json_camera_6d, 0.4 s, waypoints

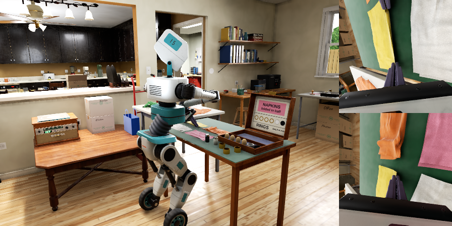R 246 113 2069, 54 70 46, -67 69 -27, 2. L 150 81 2229, 54 70 47, -67 69 -27, 2. Base. Camera 578, -2 -98 -21
{"right": {"position": [0.246, 0.113, 2.069], "rotation": [0.509, 0.170, -0.844, -0.674, 0.689, -0.267], "gripper": 0.002}, "left": {"position": [0.150, 0.081, 2.229], "rotation": [0.512, 0.171, -0.842, -0.671, 0.691, -0.268], "gripper": 0.002}, "base": [0.000, 0.000, 0.000]}

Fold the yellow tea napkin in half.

{"right": {"position": [0.247, 0.112, 2.069], "rotation": [0.509, 0.170, -0.844, -0.673, 0.690, -0.266], "gripper": 0.018}, "left": {"position": [0.149, 0.080, 2.229], "rotation": [0.512, 0.172, -0.842, -0.671, 0.691, -0.267], "gripper": 0.018}, "base": [0.000, 0.000, 0.000]}
